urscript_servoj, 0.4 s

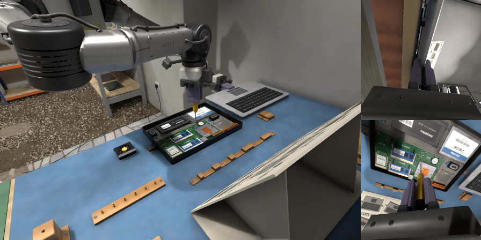R joints 81 33 -90 96 82 -86 -109, 543 -138 141, 0 0 -100, 14 99 0, 16. L joints 53 42 -94 69 -121 -36 100, 640 231 12, 75 -66 0, 0 0 100, 5. Torso joints 300. Base. Camera 659 -672 406, -26 80 -54, 96 26 -7
servoj([1.4109, 0.5760, -1.5643, 1.6671, 1.4330, -1.5039, -1.9023]) # right
rq_move(211) # right
servoj([0.9234, 0.7354, -1.6338, 1.2004, -2.1145, -0.6353, 1.7538]) # left
rq_move(242) # left
set_torso([0.300])
set_base([0.000, 0.000, 0.0000])

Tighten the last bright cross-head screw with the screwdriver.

servoj([1.3775, 0.5707, -1.5335, 1.6616, 1.4030, -1.5228, -0.9084]) # right
rq_move(255) # right
servoj([0.9216, 0.7364, -1.6323, 1.2014, -2.1146, -0.6379, 1.7502]) # left
rq_move(255) # left
set_base([0.000, 0.000, -0.0002])
